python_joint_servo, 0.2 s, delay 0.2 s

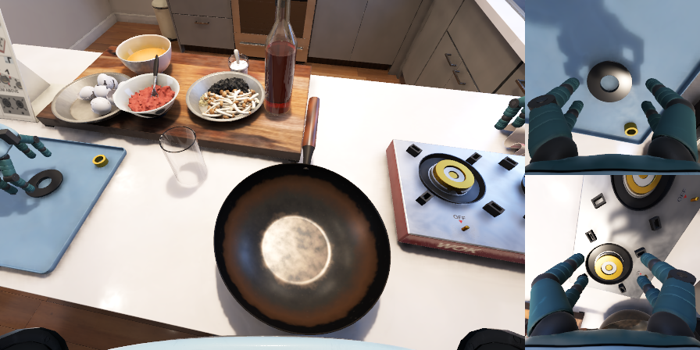R joints 124 81 -113 88 -86 101 -2, 438 -498 194, 0 -1 -100, -99 -14 0, 74, tips 19 -45 131, 19 45 131, -19 45 131, -19 -45 131. L joints 73 75 -76 69 -93 86 1, 464 559 59, 0 0 -100, 99 14 0, 88, tips 19 52 131, 19 -52 131, -19 -52 131, -19 52 131. Torso joints 751. Base. Head 0 55. Camera 125 0 525, 57 0 -82, 0 -100 0
right.servo_j([2.172, 1.405, -1.977, 1.534, -1.495, 1.757, -0.028])
right.gripper.move(0.074)
right.move_thumb(0.019, -0.045, 0.131)
right.move_index(0.019, 0.045, 0.131)
right.move_middle(-0.019, 0.045, 0.131)
right.move_ring(-0.019, -0.045, 0.131)
left.servo_j([1.272, 1.315, -1.324, 1.201, -1.627, 1.501, 0.016])
left.gripper.move(0.088)
left.move_thumb(0.019, 0.052, 0.131)
left.move_index(0.019, -0.052, 0.131)
left.move_middle(-0.019, -0.052, 0.131)
left.move_ring(-0.019, 0.052, 0.131)
torso.move(0.751)
base.move(0.000, 0.000, 0.000)
head.move(0.001, 0.960)

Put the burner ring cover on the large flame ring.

right.servo_j([2.156, 1.227, -1.986, 1.688, -1.368, 1.667, 0.559])
right.gripper.move(0.073)
left.servo_j([1.272, 1.316, -1.324, 1.206, -1.627, 1.501, 0.019])
left.move_ring(-0.019, 0.053, 0.131)
